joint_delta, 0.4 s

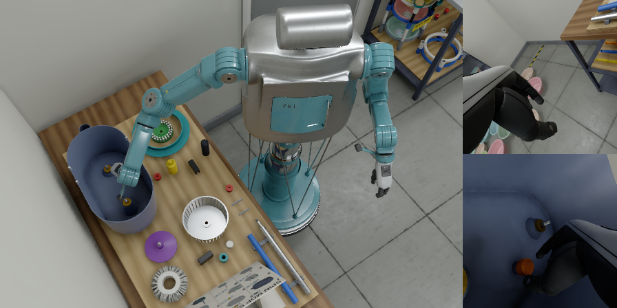R joints -1 57 -10 59 37 -88 110, 180 -660 64, -15 19 -97, -66 -75 -5, 21, tips 15 22 124, 15 72 125, 6 44 74. L joints -19 14 3 138 6 -81 16, 319 280 188, 0 0 -100, -99 -13 0, 22, tips 15 -21 124, 15 -72 125, 6 -43 74. Torso joints 466. Base. Camera 979 -244 1775, -46 0 -89, 3 100 -2

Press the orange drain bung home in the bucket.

R496504504508504494501495t500504500i500495500m500500500 Lt500500500i500500500m500500500 B500500500
